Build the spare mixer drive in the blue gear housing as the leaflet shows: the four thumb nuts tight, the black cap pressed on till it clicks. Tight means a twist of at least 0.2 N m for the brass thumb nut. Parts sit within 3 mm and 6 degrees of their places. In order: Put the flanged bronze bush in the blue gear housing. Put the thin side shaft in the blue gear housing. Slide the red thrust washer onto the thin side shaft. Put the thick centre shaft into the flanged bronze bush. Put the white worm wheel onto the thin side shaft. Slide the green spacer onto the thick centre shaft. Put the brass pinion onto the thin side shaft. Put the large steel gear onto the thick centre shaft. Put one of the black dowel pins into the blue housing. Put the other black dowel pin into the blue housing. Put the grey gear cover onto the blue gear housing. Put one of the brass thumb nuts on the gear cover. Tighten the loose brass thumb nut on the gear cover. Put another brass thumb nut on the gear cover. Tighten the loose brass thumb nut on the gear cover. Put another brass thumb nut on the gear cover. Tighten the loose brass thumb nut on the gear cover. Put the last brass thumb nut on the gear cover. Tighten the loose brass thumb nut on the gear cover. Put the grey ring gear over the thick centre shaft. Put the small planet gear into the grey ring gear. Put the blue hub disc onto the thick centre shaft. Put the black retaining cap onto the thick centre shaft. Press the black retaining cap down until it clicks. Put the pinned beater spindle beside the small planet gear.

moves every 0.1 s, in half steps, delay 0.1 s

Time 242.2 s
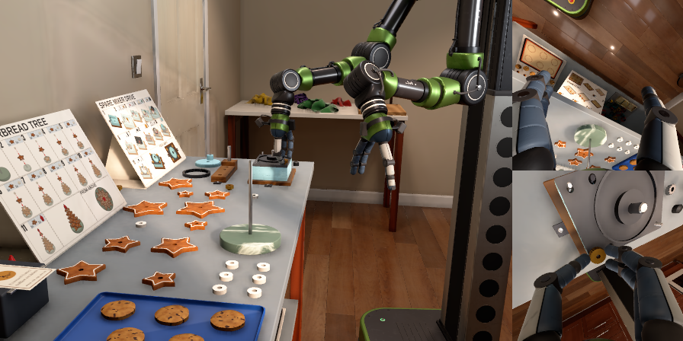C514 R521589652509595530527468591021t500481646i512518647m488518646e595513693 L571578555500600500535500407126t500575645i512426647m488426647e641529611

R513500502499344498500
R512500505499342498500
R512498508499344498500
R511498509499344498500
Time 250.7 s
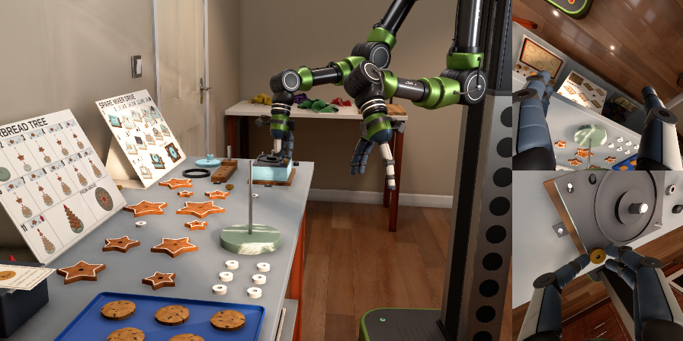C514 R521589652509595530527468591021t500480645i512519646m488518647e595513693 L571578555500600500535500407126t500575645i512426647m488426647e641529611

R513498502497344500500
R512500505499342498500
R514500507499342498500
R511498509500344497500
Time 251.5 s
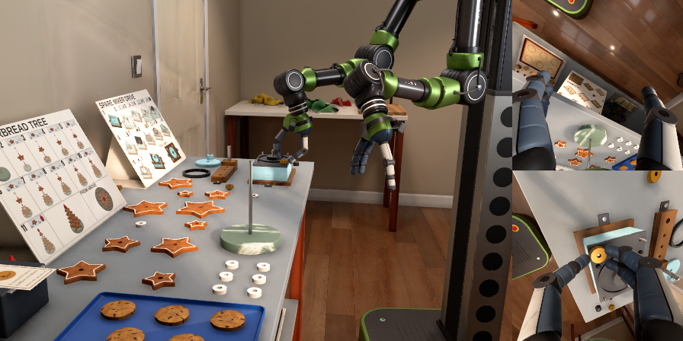C514 R523589653469595504406469511021t500480645i512519646m488518647e598515695 L571578555500600500535500407126t500575645i512426647m488426647e641529611

R499498514502344499500
R498498513502344499500
R496498511502344499500
R494498508502344499500
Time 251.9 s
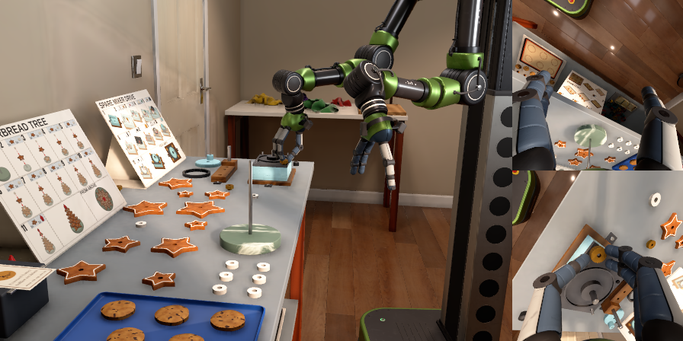C514 R522589654477595479431469435021t500480645i512519646m488518647e597515696 L571578555500600500535500407126t500575645i512426647m488426647e641529611

R492498507503344500500
R490498504501344502500
R491498502501342502500
R492500499501342502500
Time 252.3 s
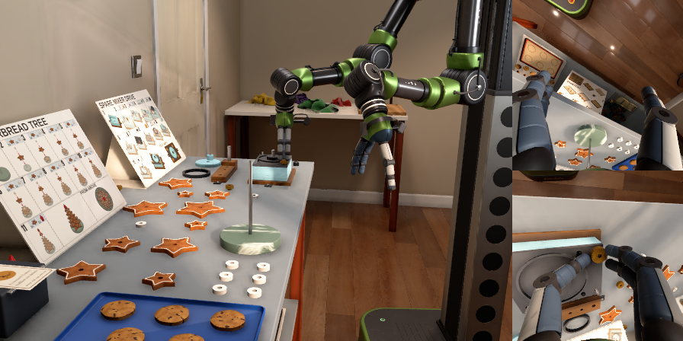C514 R521589655502595469505469405021t500480645i512519646m488518647e596514696 L571578555500600500535500407126t500575645i512426647m488426647e641529611

R492500497501344502500
R495498494501344502500
R495498491500344503500
R498498491500344503500
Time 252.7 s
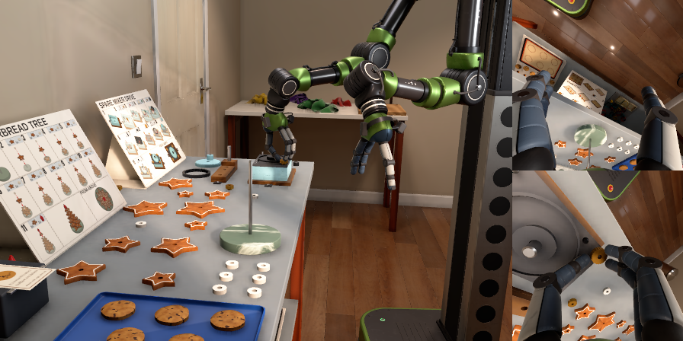C514 R520589654526595482576468444021t500480645i512519646m488518647e594513695 L571578555500600500535500407126t500575645i512426647m488426647e641529611

R498498491500348503500
R499498493500384503500
R499498498498430504500
hold
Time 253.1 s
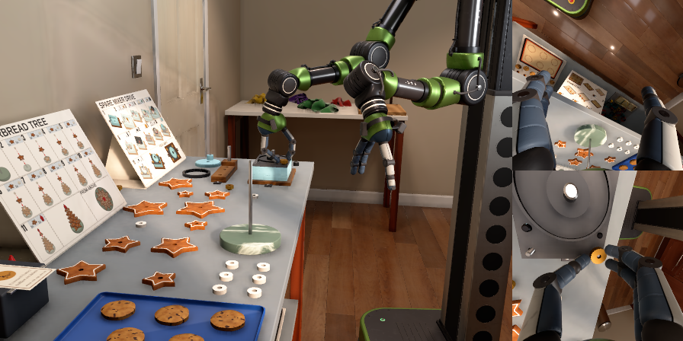C514 R520589653531595506593469518021t500480645i512519646m488518647e593512693 L571578555500600500535500407126t500575645i512426647m488426647e641529611

R503498503498490501500
hold
hold
R501500502t500504500i500495500m500495500
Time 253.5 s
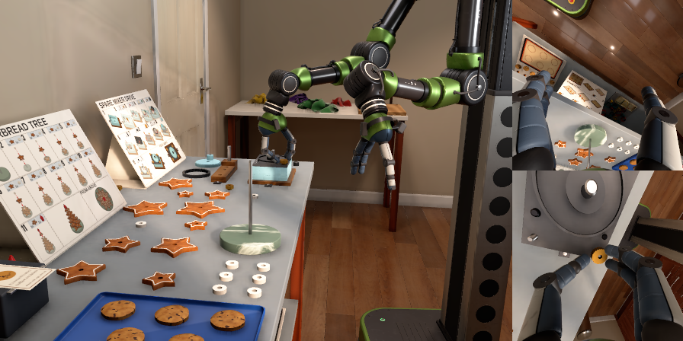C514 R519589653529595509590470531021t500480645i512519646m488518647e594512694 L571578555500600500535500407126t500575645i512426647m488426647e641529611

hold
Rt500504500i500495500m500495500
Rt500504500i500495500m500495500
Rt500504500i500495500m500499499
R503500503t500499500i500494500m500499499
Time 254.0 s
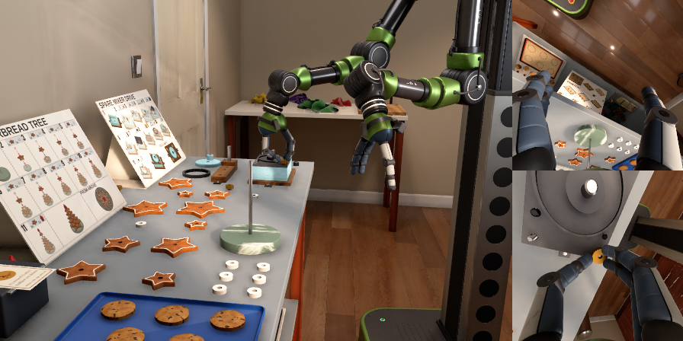C514 R519589653529595509590470530012t500485646i512514647m488515647e593512694 L571578555500600500535500407126t500575645i512426647m488426647e641529611

Rt500503498i500497498m500495498
Rt500507497i500494497m500492498
Rt500511496i500491496m500489497
hold
R503500503500510500500m500490496
R501500504500534500500m500489496
R502500509500568500500
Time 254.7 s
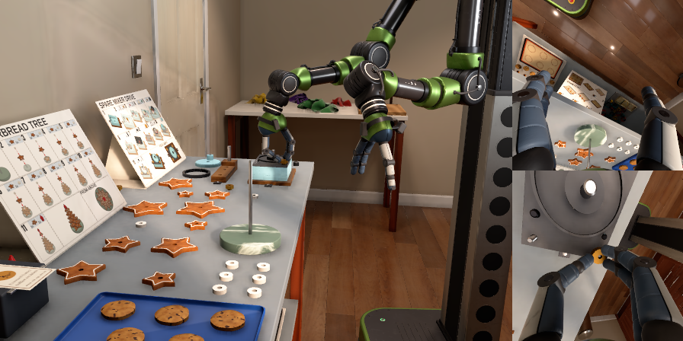C514 R519589653529595509591470528011t500486645i512513647m488514647e593512694 L571578555500600500535500407126t500575645i512426647m488426647e641529611

R502500511500604500500
R505500514500632500500
R508500515501648502500
R509500513501654502500
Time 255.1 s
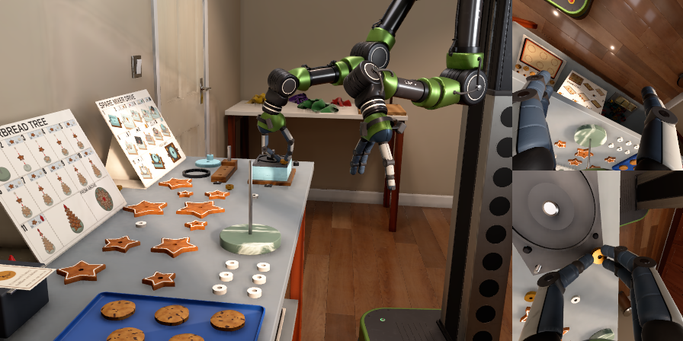C514 R520589654530595491591469474011t500486645i512513647m488514647e594512694 L571578555500600500535500407126t500575645i512426647m488426647e641529611

R511500512501656502500
R512500511503656500500
R514500509503656500500
R515500505502656499500
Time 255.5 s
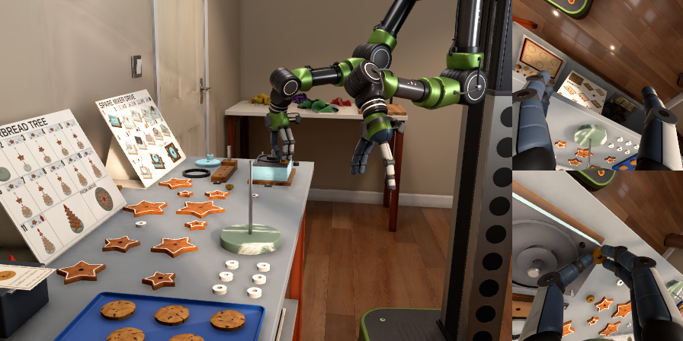C514 R521589655512595471539469413011t500486645i512513647m488514647e596514696 L571578555500600500535500407126t500575645i512426647m488426647e641529612

R515500502502656499500
R514500501502656499500
R513500497502656499500
R512500495500656497500
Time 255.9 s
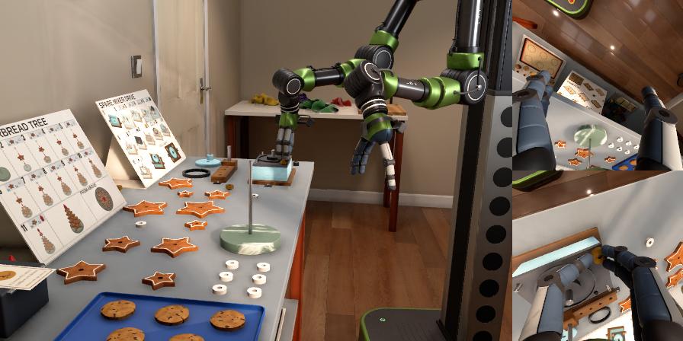C514 R522589655486595472459468415011t500486645i512513647m488514647e598515696 L571578555500600500536500407126t500575645i512426647m488426647e641529611

R510500494500656497500
R509500492500656497500
R505498490500658497500
R502498490499658498500
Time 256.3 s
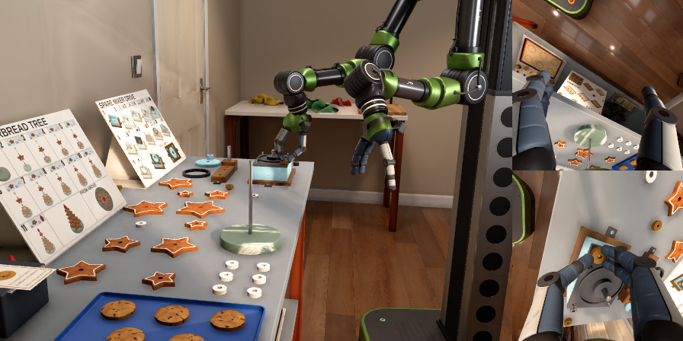C514 R523589653469595493408469476011t500486645i512513647m488514647e598515695 L571578555500600500536500407126t500575645i512426647m488426647e641529611

R499498490497658500500
R498498491497658500500
R496498493497658500500
R493498495497658500500
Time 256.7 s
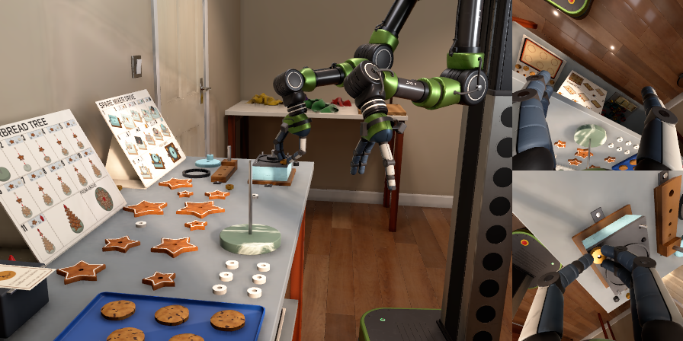C514 R523589652475595519423468555010t500486645i512513647m488513647e597514694 L571578555500600500536500407126t500575645i512426647m488426647e641529611

R492498497496658501500
R490498498496658501500
R490498501497658503500
R490498504497656503500
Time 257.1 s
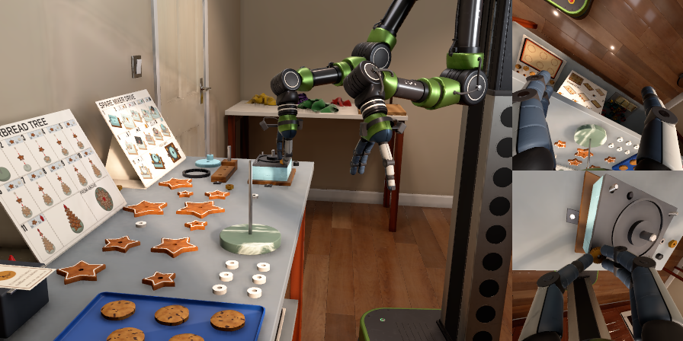C514 R521589652499595531494469595010t500485645i512513647m488513647e595513693 L571579555500600500535500407126t500575645i512426647m488426647e641529611

R490498506498656504500
R491498508498638504500
R494498505498594504500
hold
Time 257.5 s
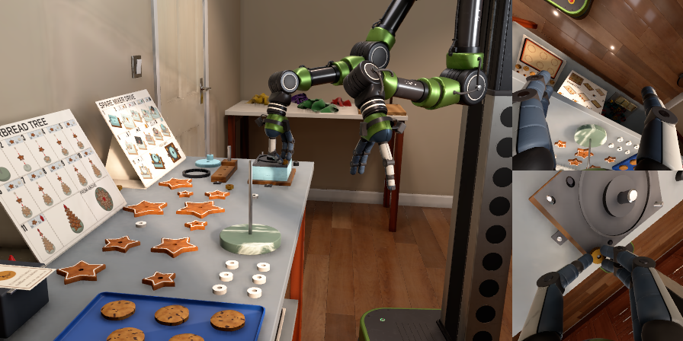C514 R520589652522595522565469569011t500485645i512512647m488512647e594512693 L571578555500600500535500407126t500575645i512426647m488426647e641529612

hold
hold
hold
hold
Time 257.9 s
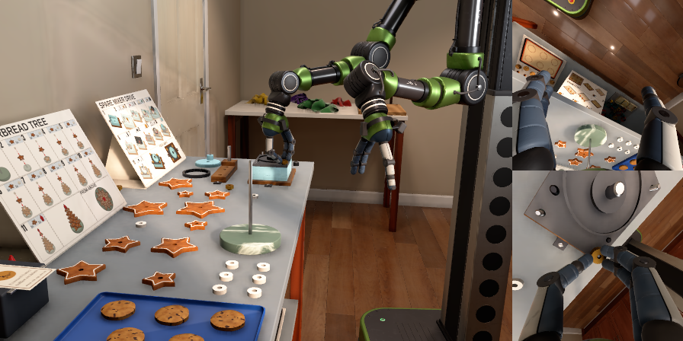C514 R520589652524595519574470560011t500485645i512513647m488513647e594512694 L571578555500600500535500407126t500575645i512426647m488426647e641529612

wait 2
Rt500509496i500492496m500491496
R501500502500502500500t500505498i500496498m500496498
Rt500498500i500502499m500501499
Rt500495501i500504500m500504500
Rt500495501i500505500m500504500
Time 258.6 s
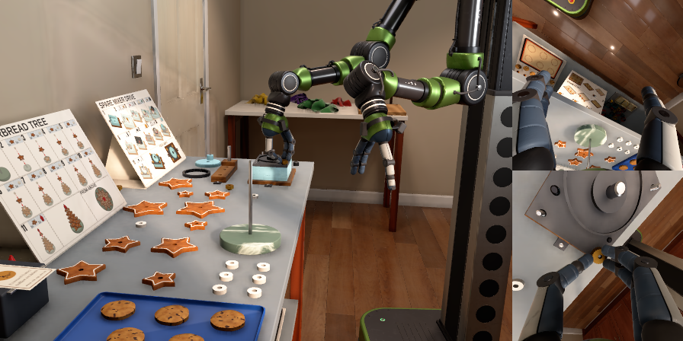C514 R520590652524595519575470559013t500484645i512514647m488515647e593512693 L571578555500600500535500407126t500575645i512426647m488426647e641529611

Rm500504500
Rt500499500i500502500m500502499
hold
R503498503500490500500
R506498500500464500500
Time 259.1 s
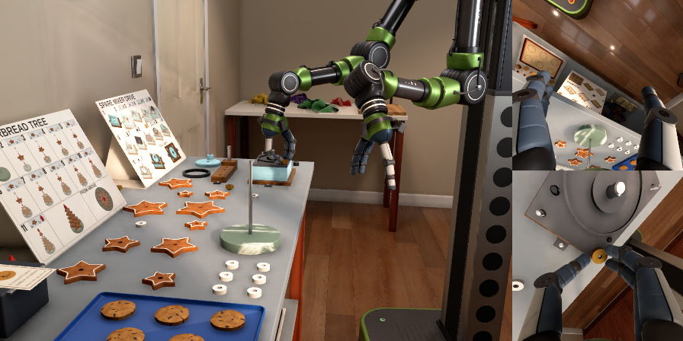C514 R520590652524595519575470559020t500481645i512518647m488518646e594512693 L571578555500600500535500407126t500575645i512426647m488426647e641529611

R507498499500432500500
R510498496500400500500
R513498497500378500500
R513500497499364498500
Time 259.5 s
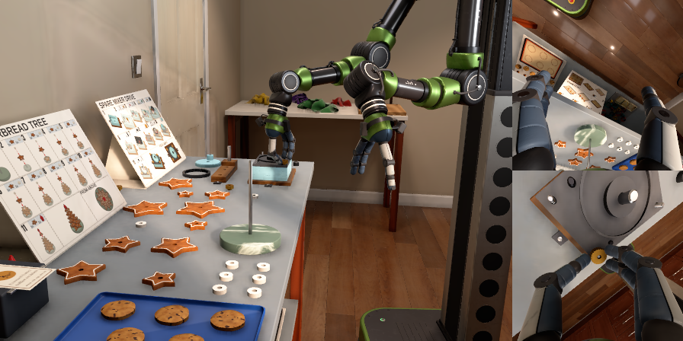C514 R520590652517595526553469579020t500481645i512518647m488519646e594512693 L571578555500600500535500407126t500575645i512426647m488426647e641529611

R514500498499358498500
R513498499497356500500
R513498502497356500500
R512498505499356498500
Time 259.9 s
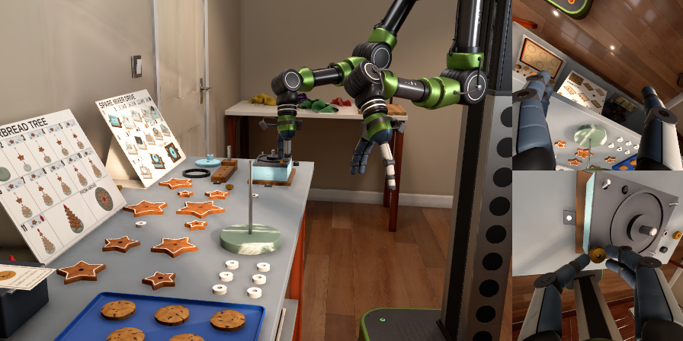C514 R522590652495595531483469593020t500481645i512518647m488519646e595513694 L571578555500600500535500407126t500575645i512426647m488426647e641529611

R512498508499356498500
R511498509499356498500
R508498512499356498500
R505498512500356497500
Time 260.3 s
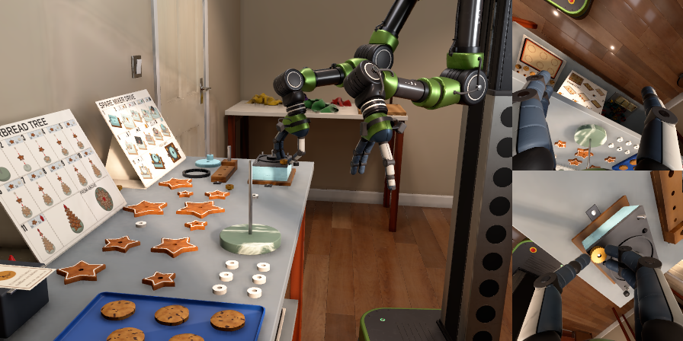C514 R523590653474595517421469553020t500481645i512518647m488519646e597514695 L571578555500600500535500407126t500575645i512426647m488426647e641529611

R503498513502356499500
R503500513502356499500
R501500513502356499500
R499498511502356499500
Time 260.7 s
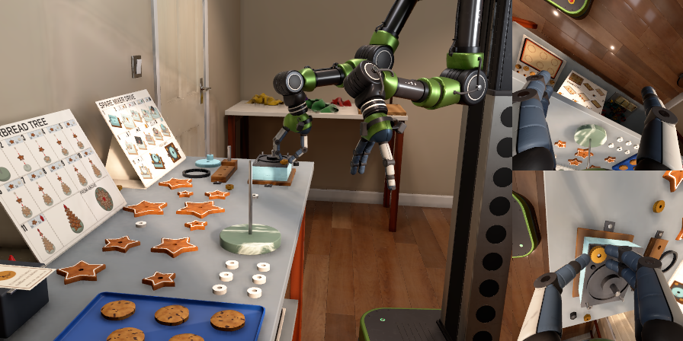C514 R523590654470595493407469479020t500481645i512518647m488519646e598515696 L571578555500600500535500407126t500575645i512426647m488426647e641529611

R496498511502356499500
R495498510502356499500
R494498508502356499500
R491498505503356500500
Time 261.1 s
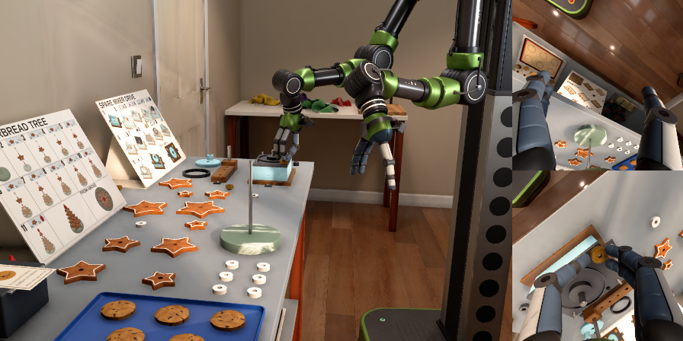C514 R522590655484595473451469419020t500481645i512518647m488519646e597515696 L571578555500600500535500407126t500575645i512426647m488426647e641529611

R493498504501372502500
R495500504501414502500
hold
Rm500499500
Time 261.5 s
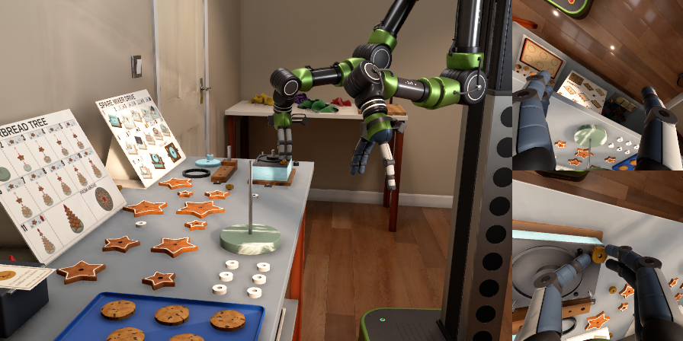C514 R521590655505595470516469406020t500481645i512518647m488519646e596514695 L571578555500600500535500407126t500575645i512426647m488426647e641529611

hold
R504498502
R503498503500500500500
hold
